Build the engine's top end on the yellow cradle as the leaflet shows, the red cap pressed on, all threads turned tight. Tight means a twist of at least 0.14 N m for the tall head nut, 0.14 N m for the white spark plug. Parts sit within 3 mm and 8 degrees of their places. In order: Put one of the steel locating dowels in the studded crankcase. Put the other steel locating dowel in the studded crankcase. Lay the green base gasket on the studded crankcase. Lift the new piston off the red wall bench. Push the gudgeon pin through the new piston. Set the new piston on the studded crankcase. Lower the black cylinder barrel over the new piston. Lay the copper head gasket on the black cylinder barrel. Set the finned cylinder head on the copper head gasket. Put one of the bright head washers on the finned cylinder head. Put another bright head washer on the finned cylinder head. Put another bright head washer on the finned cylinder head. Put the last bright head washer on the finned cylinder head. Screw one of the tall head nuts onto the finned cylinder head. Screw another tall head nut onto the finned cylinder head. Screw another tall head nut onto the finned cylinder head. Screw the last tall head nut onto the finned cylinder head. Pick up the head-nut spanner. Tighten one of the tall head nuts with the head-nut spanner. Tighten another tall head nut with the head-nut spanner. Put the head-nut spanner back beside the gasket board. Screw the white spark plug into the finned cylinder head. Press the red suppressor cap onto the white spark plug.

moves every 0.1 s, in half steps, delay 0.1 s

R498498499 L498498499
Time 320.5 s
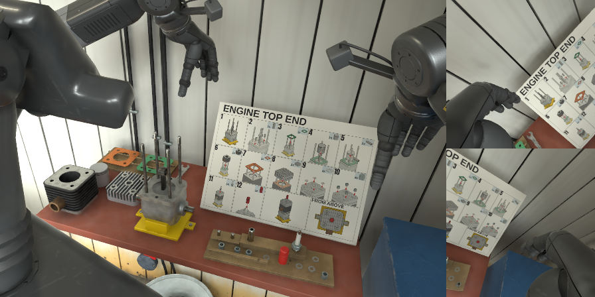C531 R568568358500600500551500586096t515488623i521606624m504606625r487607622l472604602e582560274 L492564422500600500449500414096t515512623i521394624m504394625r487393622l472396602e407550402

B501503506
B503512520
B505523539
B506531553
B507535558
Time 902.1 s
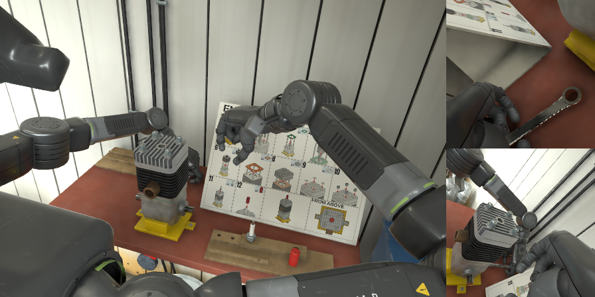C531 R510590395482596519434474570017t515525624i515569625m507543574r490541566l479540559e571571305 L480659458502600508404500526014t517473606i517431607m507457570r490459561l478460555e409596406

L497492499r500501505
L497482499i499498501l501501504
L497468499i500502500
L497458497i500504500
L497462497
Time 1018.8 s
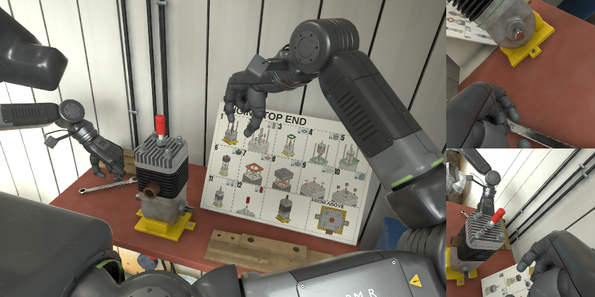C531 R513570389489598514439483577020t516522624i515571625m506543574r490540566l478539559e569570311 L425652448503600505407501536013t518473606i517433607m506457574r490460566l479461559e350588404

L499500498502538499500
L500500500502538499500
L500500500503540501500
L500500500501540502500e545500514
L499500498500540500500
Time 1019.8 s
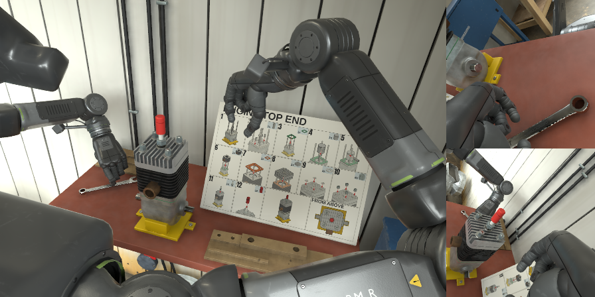C531 R513570389489598514439482577020t516522624i515571625m506543574r490540566l478539559e569570311 L425653449508600504449501586013t518473606i517433607m506457574r490460566l479461559e368591409

L499498498500502500500
hold
L497498499
hold
L499502498502502499500
L501510497502504499500
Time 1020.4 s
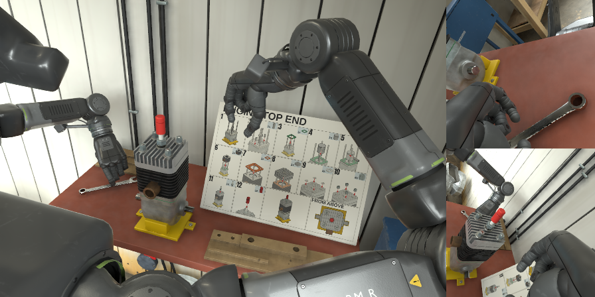C531 R513570389489598514439482577020t516522624i515571625m506543574r490540566l478539559e569570311 L426653449508600504451500587013t518473606i517433607m506457574r490460566l479461559e370591410

L501520496500506500500
L501524497500506500500
L501520497500504500500
L499512498
L497506499
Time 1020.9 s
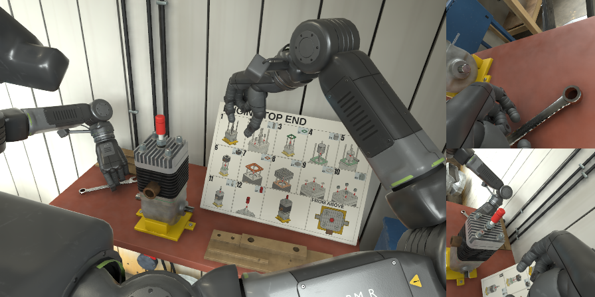C531 R513570389489598514439482577020t516522624i515571625m506543574r490540566l478539559e569570311 L426658448508600504455500589013t518473606i517433607m506457574r490460566l479461559e372594410

hold
hold
Lt500499500i500501501
Lt500495500i500504501
hold
Li501505500
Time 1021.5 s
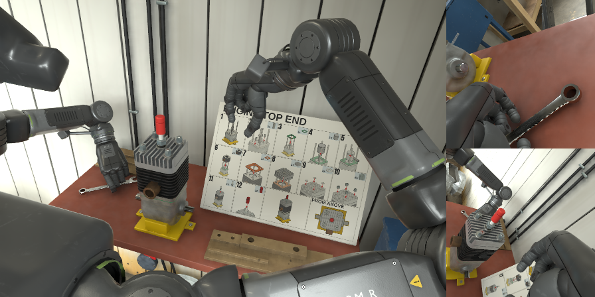C531 R513570389489598514439482577020t516522624i515571625m506543574r490540566l478539559e569570311 L426659448508600504455500589010t518471606i518435607m506457574r490460566l479461559e372594410

L497500499t500498500i501505500
Le504494501
Lt500498500i500504501
Lt500497500i500504501
Li500505500
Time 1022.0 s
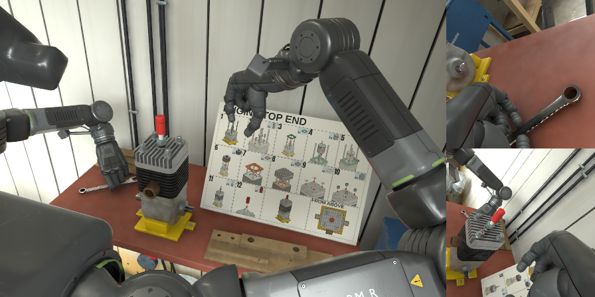C531 R513570389489598514439482577020t516522624i515571625m506543574r490540566l478539559e569570311 L426659448508600504455500589003t518467606i518441608m506457574r490460566l479461559e372593410

Lt500500499i500501499
Lt501498498i501503498m500500498r500500498l500499498
Lm500500497r500500497
Lt500496499i500504499m500500497l501500497
Lm500500497r500500497l501500498
Lm500500497r500500497l500500498
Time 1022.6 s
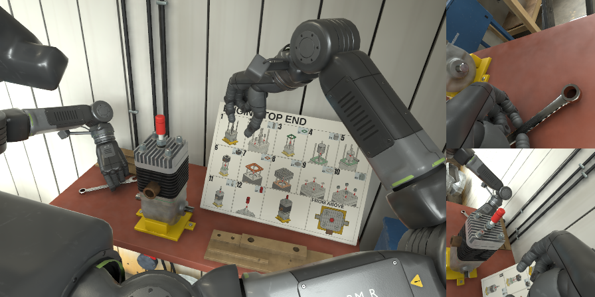C531 R513570389489598514439482577020t516522624i515571625m506543574r490540566l478539559e569570311 L426659448508600504455500589002t518466606i518442608m506457571r490460563l479461556e372593410

Lt500497499i501504498m500500497l500500498
hold
Lm500500497r500499498l500499498
hold
hold
